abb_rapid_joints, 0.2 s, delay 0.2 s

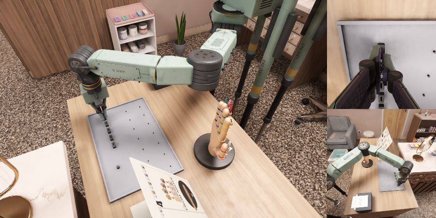R joints -44 101 92 89 79 88 -130, 786 -5 46, 0 0 -100, -100 7 0, 1. Torso joints 609. Base. Camera 815 594 658, -30 -61 -74, -88 47 -3
MoveAbsJ [-44.3,100.9,91.7,89.1,79.3,88.4,-130.4], vmax, fine, tool0;
g_MoveTo 1.0;
Set_torso [609.0];
Set_base [0.0,0.0,0.0];

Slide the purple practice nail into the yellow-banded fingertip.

MoveAbsJ [-44.3,101.6,91.1,88.8,78.6,89.1,-130.2], vmax, fine, tool0;
g_MoveTo 0.0;
Set_base [-0.1,0.1,0.0];
